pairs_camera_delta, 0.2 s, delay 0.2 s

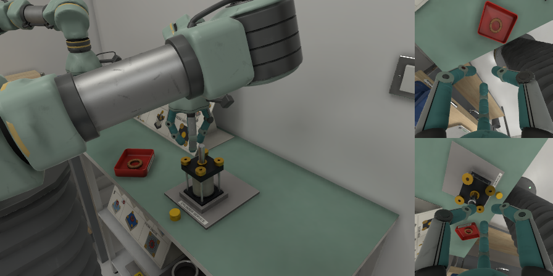R -38 8 724, 2 86 50, -79 33 -52, 33, tips 0 -24 147, 21 12 146, -21 13 146. L -338 -107 891, 2 87 50, 70 34 -63, 34, tips 0 25 146, 21 -13 147, -22 -13 147. Base. Camera 566, -3 -86 -50

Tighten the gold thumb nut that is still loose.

R: position x=+15 y=+9 z=-16 rotation rx=-0.3 ry=-8.5 rz=-4.9 thumb thumb_x=+0 thumb_y=+1 thumb_z=+0 index index_x=+0 index_y=+0 index_z=+0 middle middle_x=+0 middle_y=+1 middle_z=+0 | L: position x=+0 y=+0 z=+0 rotation rx=+0.1 ry=+0.0 rz=+0.0 thumb thumb_x=+0 thumb_y=+0 thumb_z=+1 index index_x=+0 index_y=+0 index_z=+0 middle middle_x=+0 middle_y=+0 middle_z=+0 | base forward=+0 left=+0 turn_left=+0.0
